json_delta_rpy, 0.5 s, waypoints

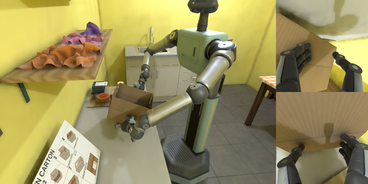R 518 -93 143, 66 55 -50, 74 -58 34, 100, tips 0 -59 145, 23 59 146, 0 58 147, -23 58 147. L 668 112 119, 4 -90 -43, 100 4 0, 59, tips 0 39 145, 23 -38 147, 0 -38 147, -23 -38 146. Base. Camera 870 863 786, -33 -80 -50, -92 38 -1

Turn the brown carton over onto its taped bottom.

{"right": {"position": {"x": 3.4, "y": 3.5, "z": -47.6}, "rotation": {"roll": 5.9, "pitch": 15.0, "yaw": 0.5}, "grip": 0.81, "thumb": {"thumb_x": 0.0, "thumb_y": -1.9, "thumb_z": 1.0}, "index": {"index_x": 0.0, "index_y": -4.3, "index_z": 1.6}, "middle": {"middle_x": 0.0, "middle_y": -0.7, "middle_z": 0.0}, "ring": {"ring_x": 0.0, "ring_y": -0.4, "ring_z": -0.2}}, "left": {"position": {"x": -1.4, "y": -8.1, "z": -51.4}, "rotation": {"roll": 0.1, "pitch": 0.0, "yaw": -0.1}, "thumb": {"thumb_x": 0.0, "thumb_y": 0.4, "thumb_z": 0.0}, "index": {"index_x": 0.0, "index_y": 0.1, "index_z": 0.1}, "middle": {"middle_x": 0.0, "middle_y": -0.3, "middle_z": 0.0}, "ring": {"ring_x": 0.0, "ring_y": -22.4, "ring_z": -0.2}}, "base": {"forward": 0.0, "left": -0.1, "turn_left": 0.0}}
